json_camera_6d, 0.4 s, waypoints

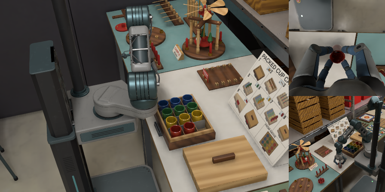R 3 -116 1852, 8 77 63, 50 -57 65, 43, tips 0 -29 158, 33 0 157, 0 32 158, -31 0 158. Base. Camera 1142, -7 -78 -63
{"arm": {"position": [0.003, -0.116, 1.852], "rotation": [-0.862, -0.266, 0.431, 0.500, -0.574, 0.648], "gripper": 0.043, "thumb": [0.000, -0.029, 0.158], "index": [0.033, 0.000, 0.157], "middle": [0.000, 0.032, 0.158], "ring": [-0.031, 0.000, 0.158]}, "base": [0.000, 0.000, 0.000]}

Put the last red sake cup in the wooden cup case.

{"arm": {"position": [0.000, -0.145, 1.828], "rotation": [-0.860, -0.267, 0.434, 0.504, -0.577, 0.643], "gripper": 0.027, "thumb": [0.000, -0.022, 0.156], "index": [0.024, 0.000, 0.155], "middle": [0.000, 0.022, 0.155], "ring": [-0.023, 0.000, 0.155]}, "base": [0.000, 0.000, 0.000]}
